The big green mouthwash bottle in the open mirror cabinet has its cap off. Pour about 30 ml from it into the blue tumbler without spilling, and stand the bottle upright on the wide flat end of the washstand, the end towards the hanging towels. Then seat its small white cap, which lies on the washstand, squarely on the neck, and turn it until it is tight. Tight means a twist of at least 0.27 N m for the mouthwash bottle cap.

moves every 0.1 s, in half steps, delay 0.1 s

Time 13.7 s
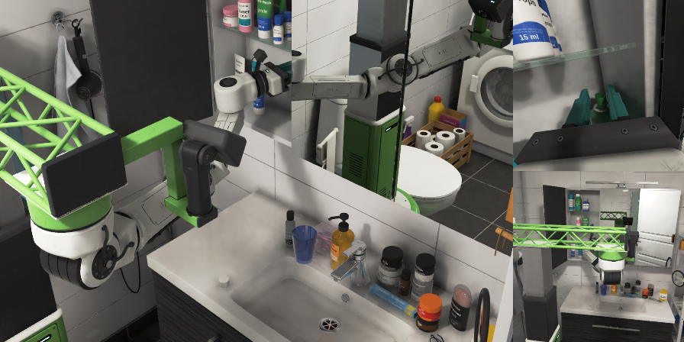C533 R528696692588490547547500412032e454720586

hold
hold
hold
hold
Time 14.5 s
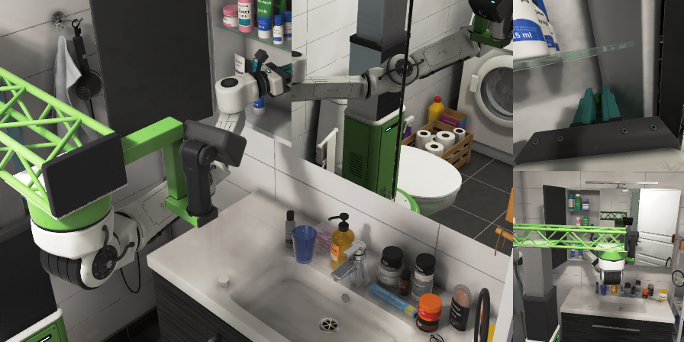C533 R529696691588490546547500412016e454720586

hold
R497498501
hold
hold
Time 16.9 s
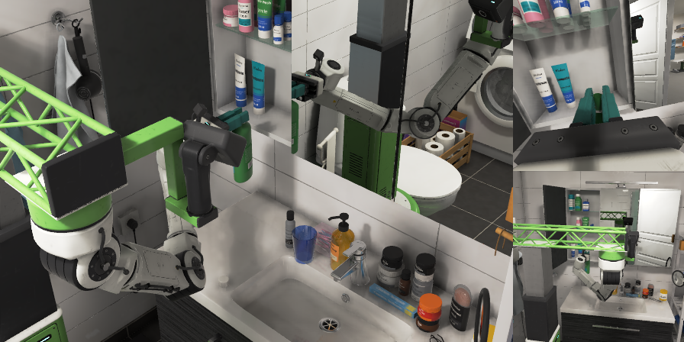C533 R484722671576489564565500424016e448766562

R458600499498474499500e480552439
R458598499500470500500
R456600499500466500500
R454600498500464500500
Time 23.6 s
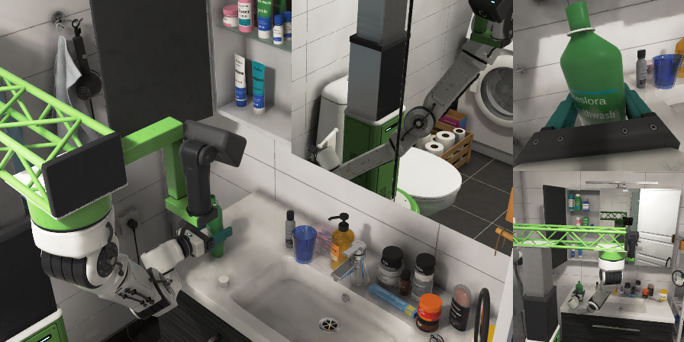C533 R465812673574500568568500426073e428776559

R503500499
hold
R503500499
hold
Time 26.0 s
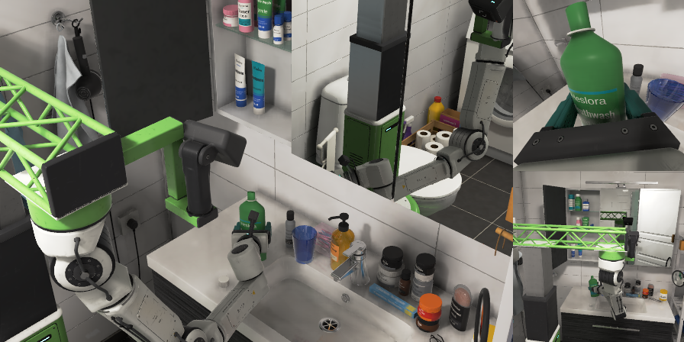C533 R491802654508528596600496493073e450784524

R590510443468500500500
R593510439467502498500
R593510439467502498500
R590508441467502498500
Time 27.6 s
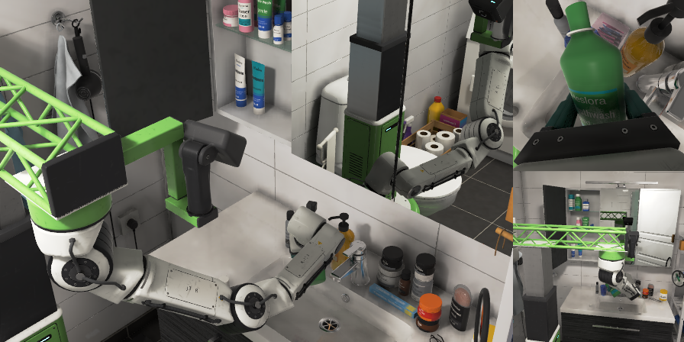C533 R528809631511584553599490496073e483758526

hold
R495508503492500499500
R492518506485500500500
R490518505477500499500
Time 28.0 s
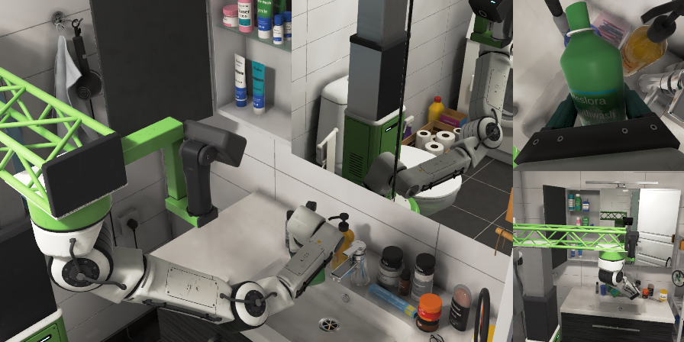C533 R527810631510586550599490497073e483758527

R494512498469500498500
R497500495467500498500
R498488493467500498500
R499482491465500499500
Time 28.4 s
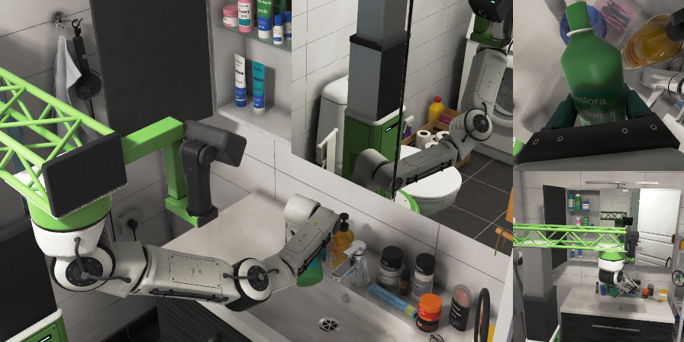C533 R526812631511594531599488499073e485751536

R500480494467500498500
R501482496473500498500
R499486496479500500500
R499492497
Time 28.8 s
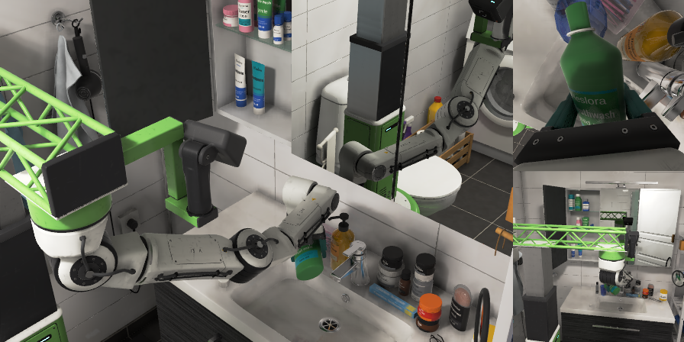C533 R526809630512599510599488502073e485740548

hold
hold
hold
hold
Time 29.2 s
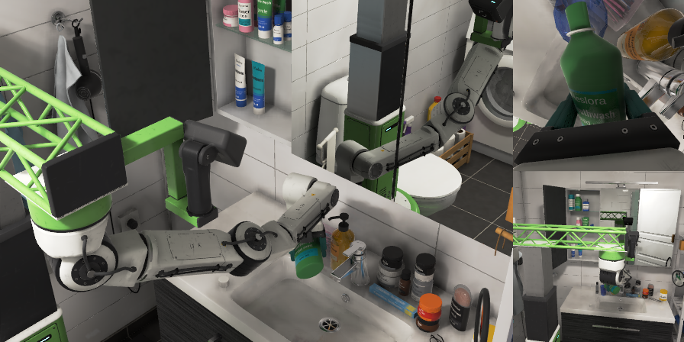C533 R526809630512599508599488502073e485738551

hold
R500496500498500499500
R501494498494500498500
R500494500
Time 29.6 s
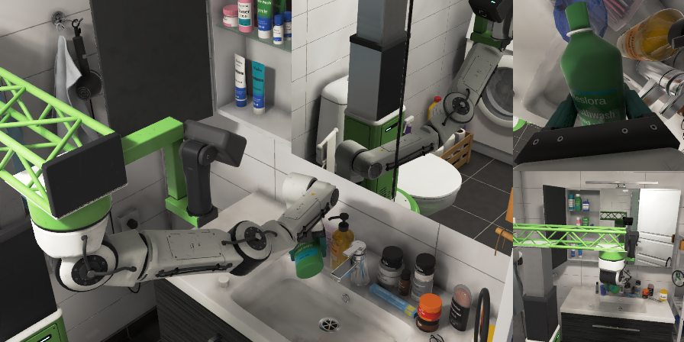C533 R526808630512599507599488502073e485738551

hold
hold
R499496497497500501500
R499494497496500501500
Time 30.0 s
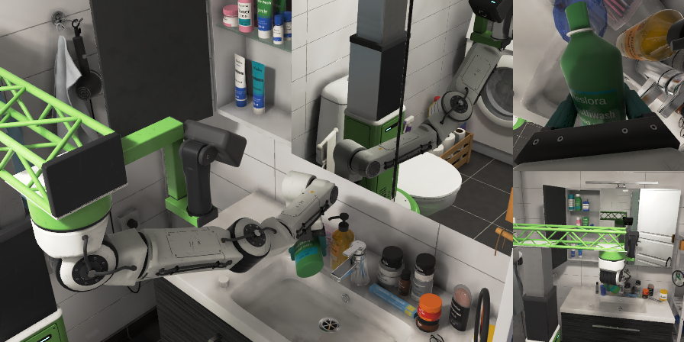C533 R526808629512599505599487502073e484737552

R500494500496500501500
hold
hold
hold
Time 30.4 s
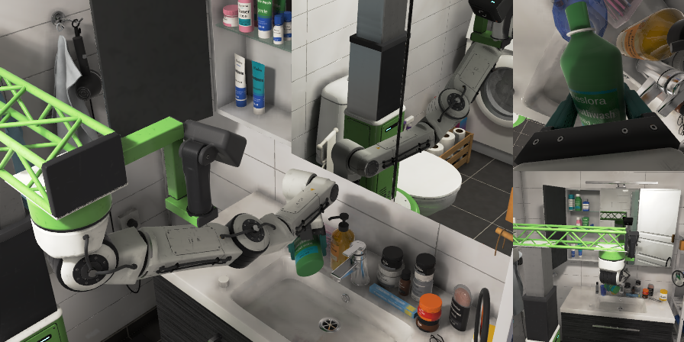C533 R526808629512599502599488503073e484735554

R500494500496500499500
R498492499494500498500
R498494499
hold
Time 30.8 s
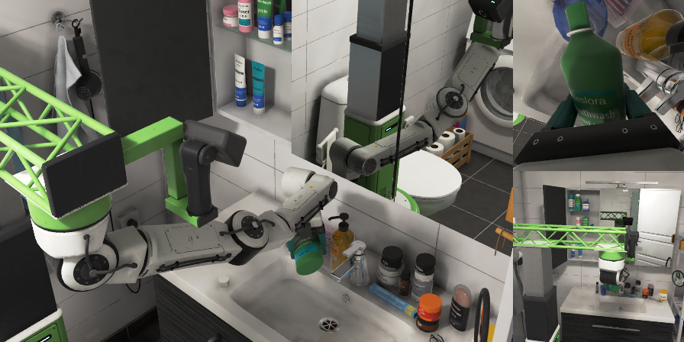C533 R526807629513599500599487503073e483734555

hold
hold
R500496500497500501500
R500494500494500500500
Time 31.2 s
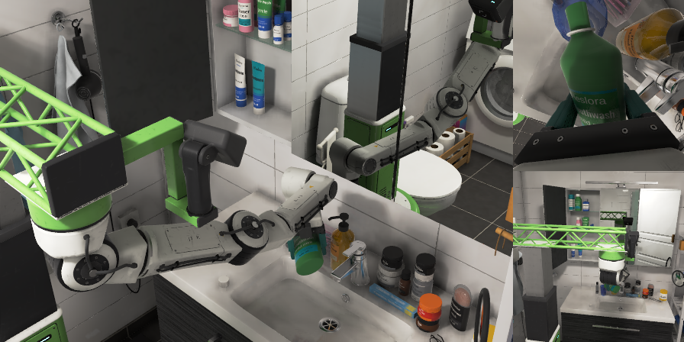C533 R526807629513599500599487503073e483734555

hold
hold
hold
hold
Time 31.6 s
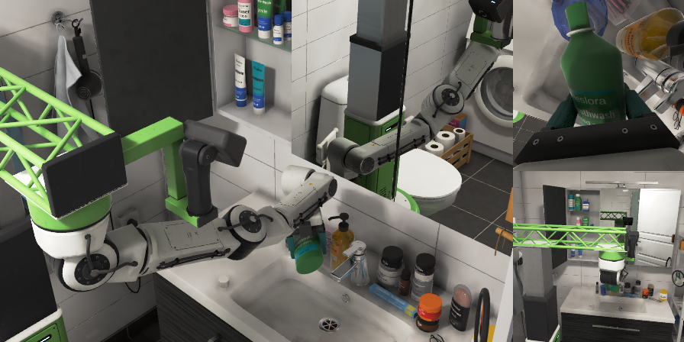C533 R526806629513599497599488503073e482732558

hold
hold
hold
R500496500
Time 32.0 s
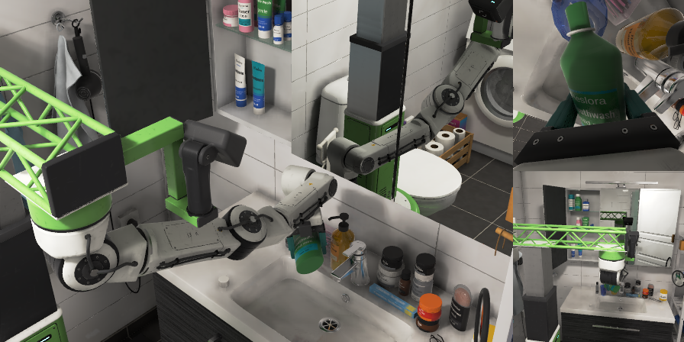C533 R526806629513599497599487503073e482732558

R500496500497500501500
hold
R498496499
hold
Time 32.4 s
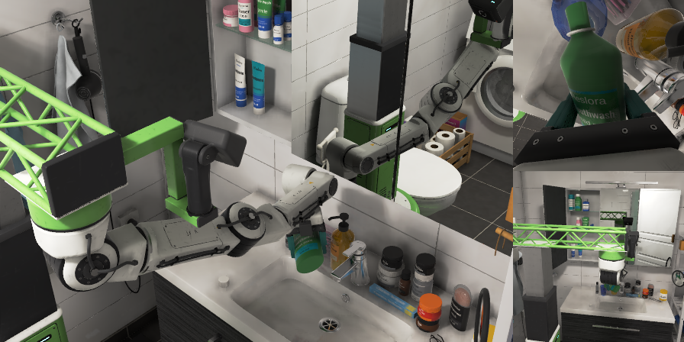C533 R526806629512599496599488504073e482731559

hold
hold
hold
hold
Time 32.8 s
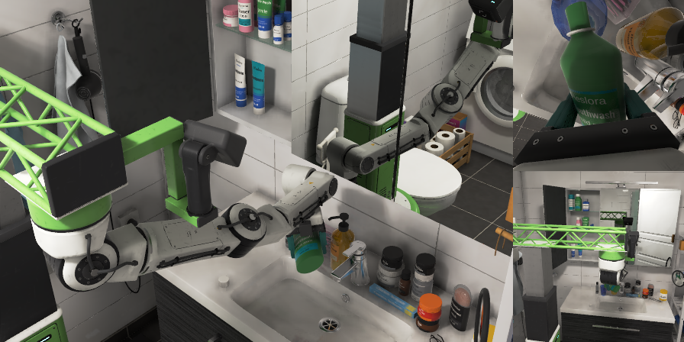C533 R526806629512599496599488504073e482732559

R497498501
hold
hold
hold
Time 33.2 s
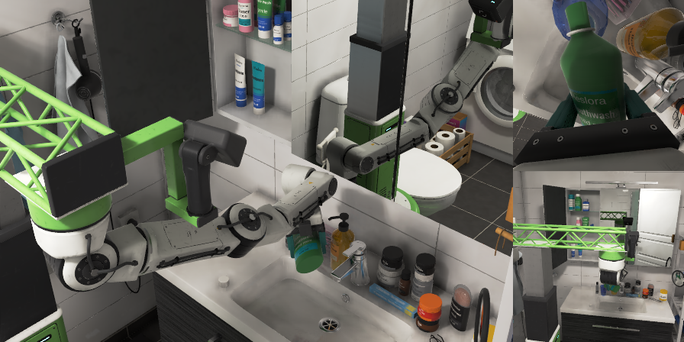C533 R526806629512599496599488504073e482732559

hold
hold
hold
hold
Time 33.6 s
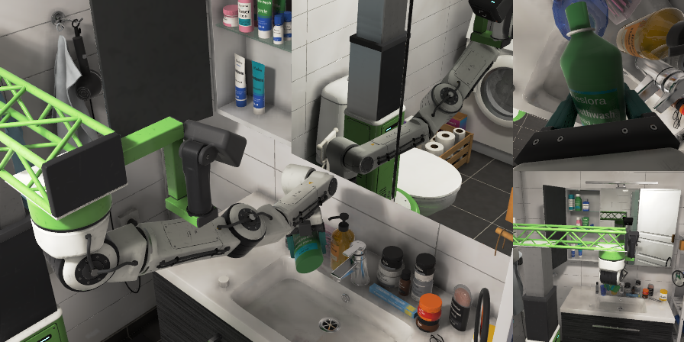C533 R526806629512599496599488504073e482732559

hold
hold
hold
hold
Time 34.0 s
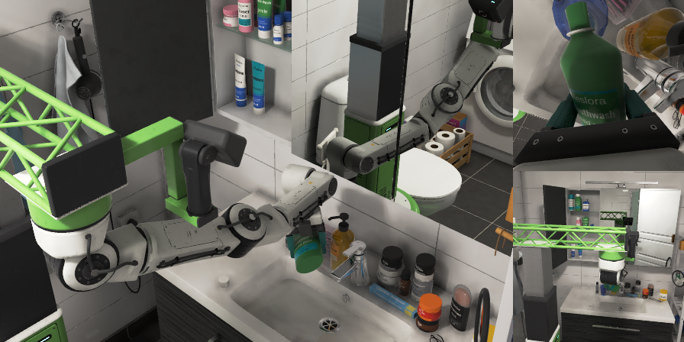C533 R526806629512599496599488504073e482732559

hold
hold
hold
R500500500
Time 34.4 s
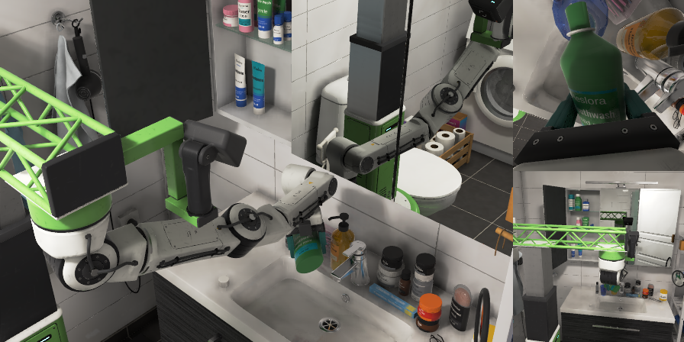C533 R526806629512599496599488504073e482732559

R499506502511500499500
R499512504519500500500
R502516501523500501500
R499514502522500503500
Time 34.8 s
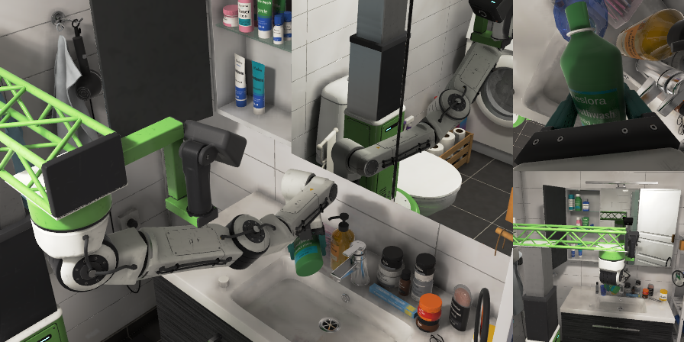C533 R526808630512599505599487503073e484735554

R499508502514500502500
R500502500506500500500
hold
hold
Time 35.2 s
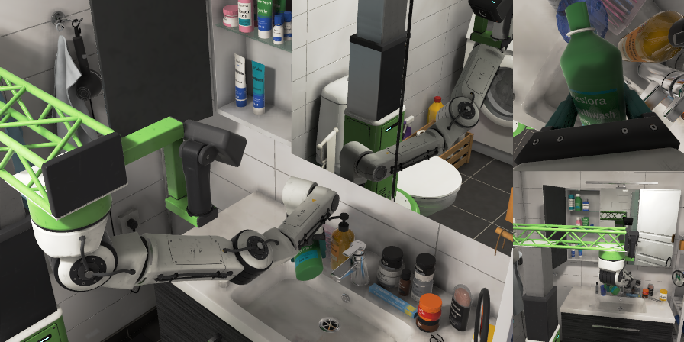C533 R526810630512598514599488502073e486741547

R500498500
hold
hold
hold
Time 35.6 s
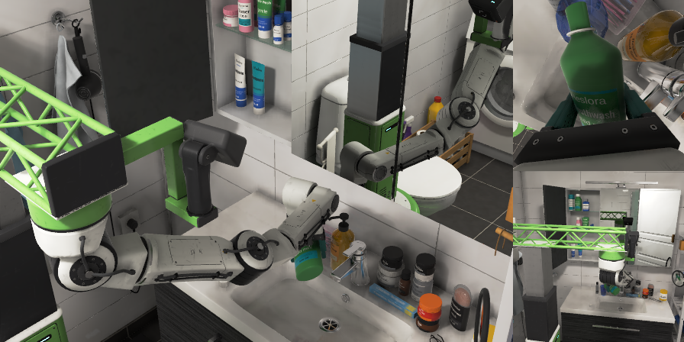C533 R526810630512598514599488502073e486741547

hold
hold
hold
hold
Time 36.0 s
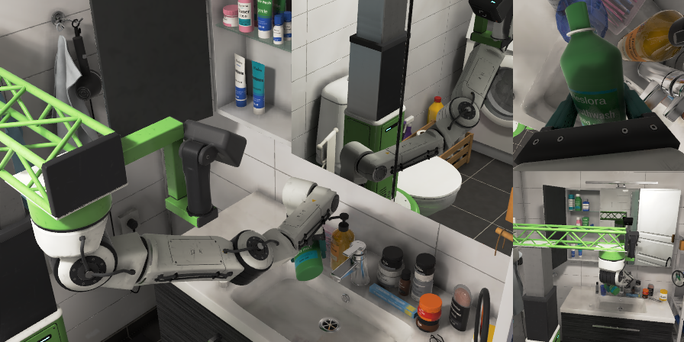C533 R526810630512598514599488501073e486741547

hold
hold
hold
hold
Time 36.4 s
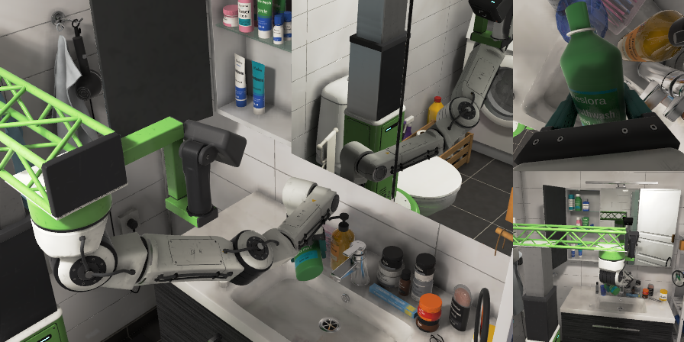C533 R526810630512598514599488501073e486741547

hold
hold
hold
hold
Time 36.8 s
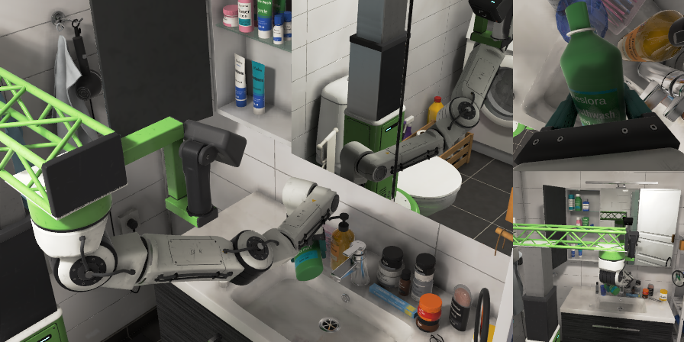C533 R526810630512598514599488501073e486741547

hold
hold
hold
hold
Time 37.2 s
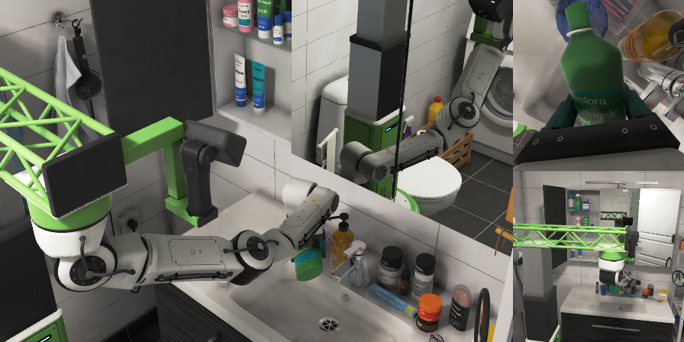C533 R526810630512598514599488501073e486741547

hold
hold
hold
R500498500504500501500
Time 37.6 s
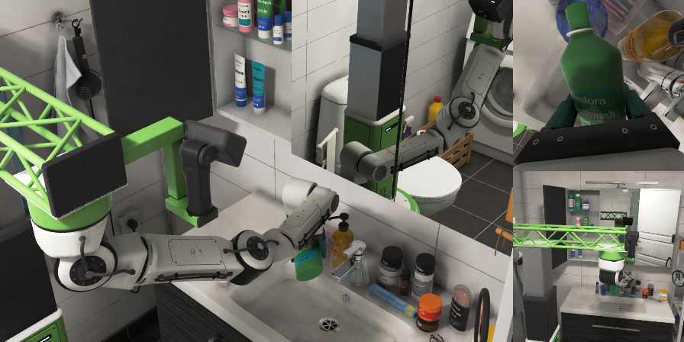C533 R526810630512598514599488501073e486741547

R500498500508500501500
R500502500516500501500
R497504501525500502500
R498502499531500502500
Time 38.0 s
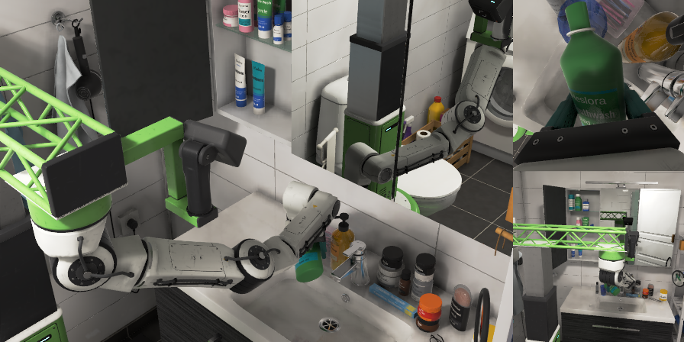C533 R526810630511597522599488500073e486743543

R498500499535500503500
R501498498537500501500
R501494498537500501500e475560442
R499486497537500501500
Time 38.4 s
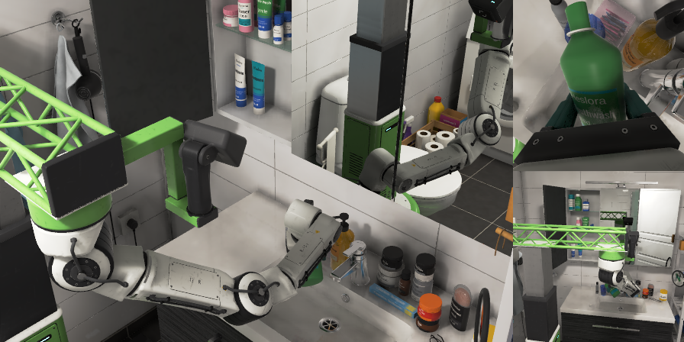C533 R526810630511588546599489497073e485754529

R497484497537500501500
R492480499537500501500
R483480507537500503500
R466482521535500503500
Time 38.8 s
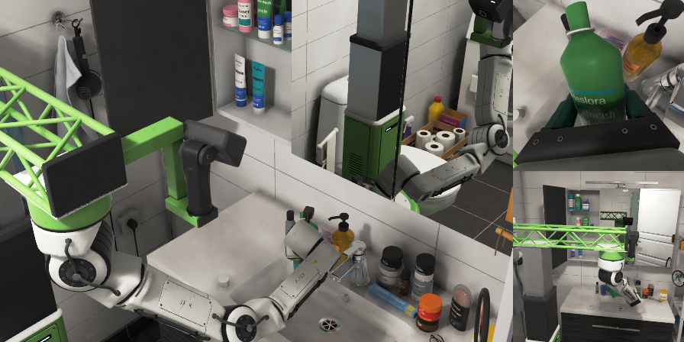C533 R525807630510572568599491495073e478766519

R447486535534500500500
R427488552534500500500
R413490561533500502500
R408492563533500502500
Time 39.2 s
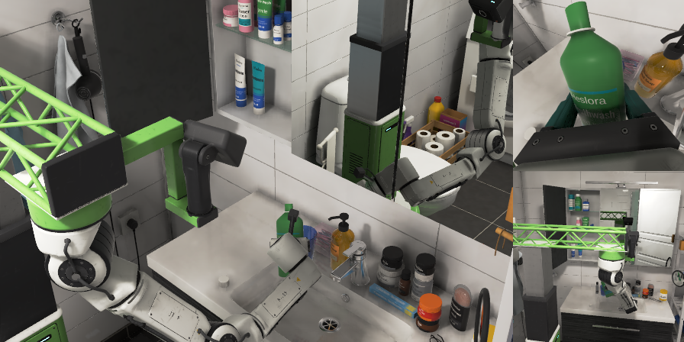C533 R513804639509553584600494493073e468775517

R408490563533500502500
R411490562532502500500
R416492559530506499500
R424496553528512498500
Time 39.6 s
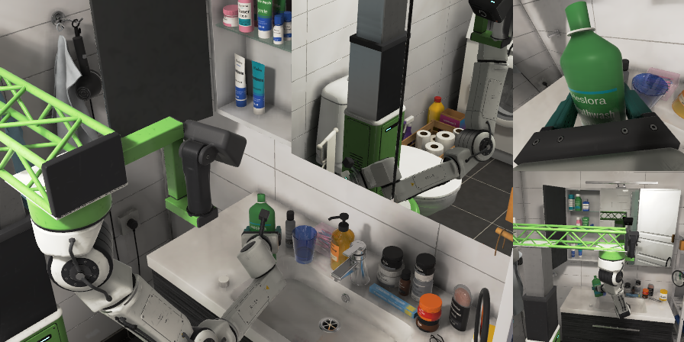C533 R494802652510532594599496491073e456782521

R434498548523520499500
R442502542518528497500e447516527
R450502539516532497500e443512532
R451504535516534497500e445508539
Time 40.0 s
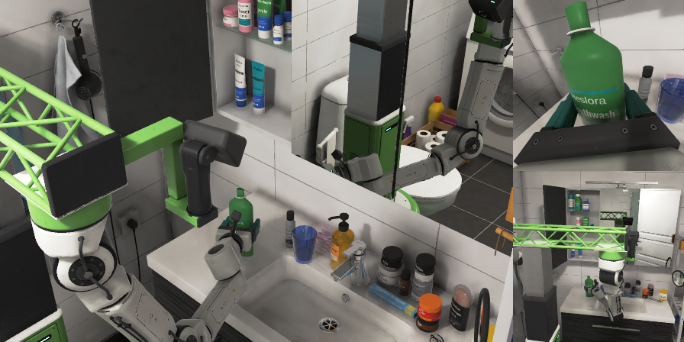C533 R481802662526517595597497475073e445786526

R451504535516534497500e458500545
R454508533514536496500
R456504532514534496500
R460514525511530497500
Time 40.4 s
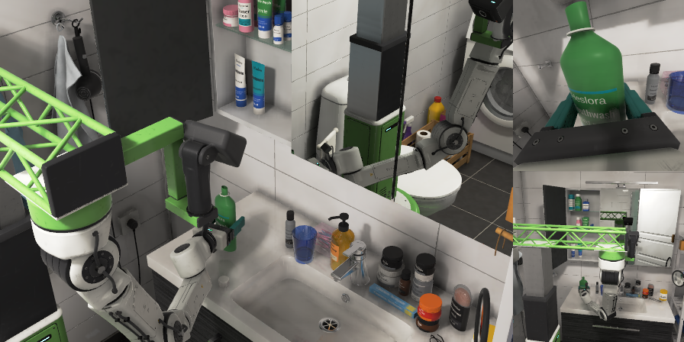C533 R471803670549506587587498451073e436786536

R471520520509526499500
R482526511505518497500
R492528506503512499500
R497526501
